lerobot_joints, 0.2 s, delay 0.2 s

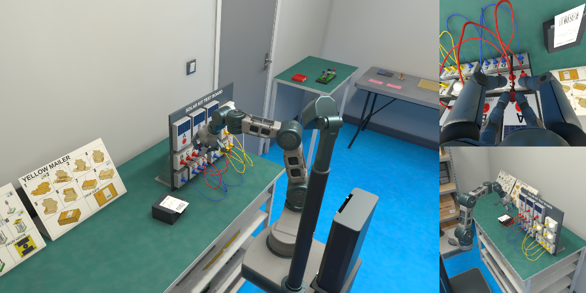R joints 76 -99 10 84 32 56 -42, 576 -85 292, 50 -11 -86, 73 58 36, 28, tips 0 -28 158, 28 0 158, 0 18 159, -19 0 159. Torso joints 585. Base. Camera -319 1044 1214, 49 -69 -53, -80 -60 4
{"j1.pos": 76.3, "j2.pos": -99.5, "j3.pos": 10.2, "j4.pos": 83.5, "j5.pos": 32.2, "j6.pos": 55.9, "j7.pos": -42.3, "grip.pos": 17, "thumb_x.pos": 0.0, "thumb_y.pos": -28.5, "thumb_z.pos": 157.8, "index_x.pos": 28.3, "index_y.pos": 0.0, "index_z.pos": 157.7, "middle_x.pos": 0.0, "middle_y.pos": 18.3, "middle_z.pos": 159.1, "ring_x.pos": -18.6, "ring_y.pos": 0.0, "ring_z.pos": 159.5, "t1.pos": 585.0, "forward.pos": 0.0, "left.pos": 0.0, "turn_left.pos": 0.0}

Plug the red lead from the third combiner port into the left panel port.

{"j1.pos": 75.9, "j2.pos": -89.0, "j3.pos": 16.6, "j4.pos": 76.1, "j5.pos": 11.6, "j6.pos": 57.3, "j7.pos": -43.8, "grip.pos": 8, "thumb_x.pos": 0.0, "thumb_y.pos": -28.6, "thumb_z.pos": 157.9, "index_x.pos": 28.4, "index_y.pos": 0.0, "index_z.pos": 157.6, "middle_x.pos": 0.0, "middle_y.pos": 2.3, "middle_z.pos": 151.3, "ring_x.pos": -2.6, "ring_y.pos": 0.0, "ring_z.pos": 151.6, "t1.pos": 583.9, "forward.pos": -0.1, "left.pos": 0.0, "turn_left.pos": 0.0}
